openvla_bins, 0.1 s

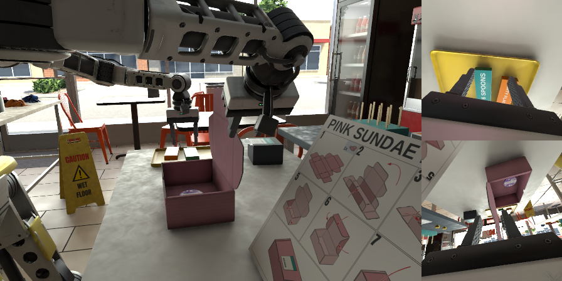R 66 -21 549, -13 53 84, -98 6 -18, 41. L -93 2 1050, 5 95 30, -100 4 5, 69. Base. Camera 357, -2 -97 -25

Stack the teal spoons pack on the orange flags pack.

128 128 128 128 128 128 95 133 125 149 124 113 126 159 128 128 128
